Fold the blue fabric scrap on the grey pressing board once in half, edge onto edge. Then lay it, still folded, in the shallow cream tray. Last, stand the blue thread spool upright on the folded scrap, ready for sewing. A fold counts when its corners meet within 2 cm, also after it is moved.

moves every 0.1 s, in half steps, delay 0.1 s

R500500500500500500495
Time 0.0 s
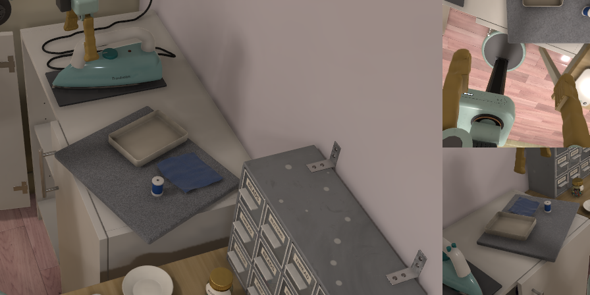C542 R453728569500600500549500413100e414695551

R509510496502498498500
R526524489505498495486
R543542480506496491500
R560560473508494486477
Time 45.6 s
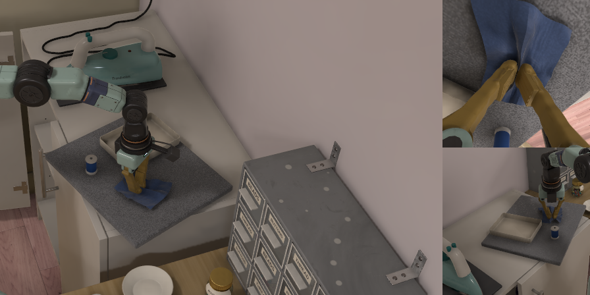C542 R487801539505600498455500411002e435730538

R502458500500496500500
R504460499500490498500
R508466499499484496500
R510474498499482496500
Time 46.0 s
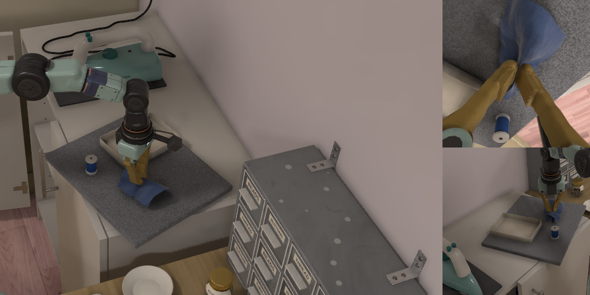C542 R488793539506600498458500409002e434725538

R508480497499484496500
R506488497500490498500
R502496500
hold
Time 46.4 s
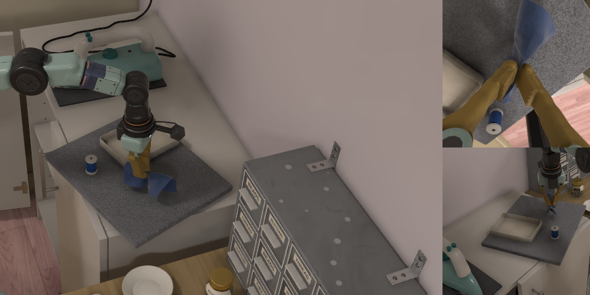C542 R489788539509600498468501405002e434723537

hold
hold
hold
hold
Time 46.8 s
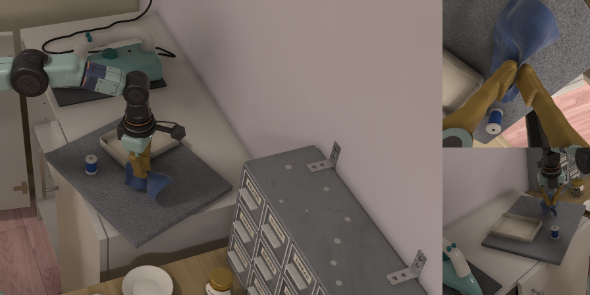C542 R489788539509600498468501405002e434723537

hold
hold
hold
hold
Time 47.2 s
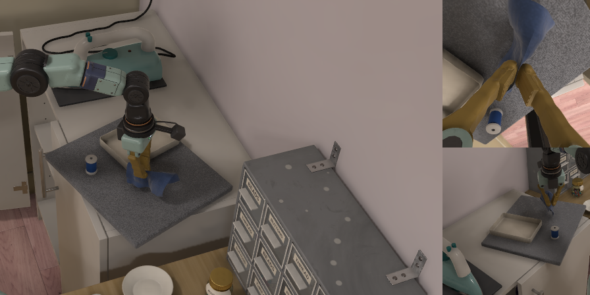C542 R489788539508600498468501405002e434723537

hold
hold
hold
hold
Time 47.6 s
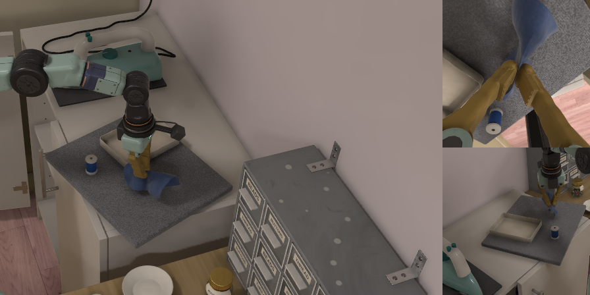C542 R489788539509600498468501405002e434723537

hold
hold
hold
hold
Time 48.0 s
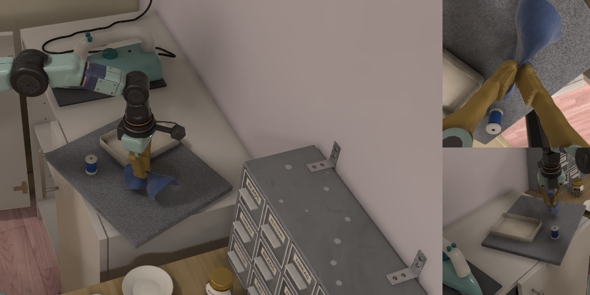C542 R489788539509600498468501405002e434723537

hold
hold
hold
hold
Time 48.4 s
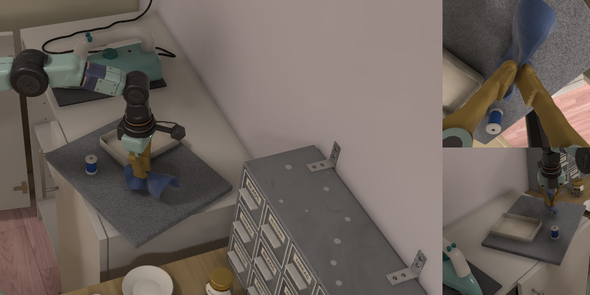C542 R489788539509600498468501405002e434723537

hold
hold
hold
hold
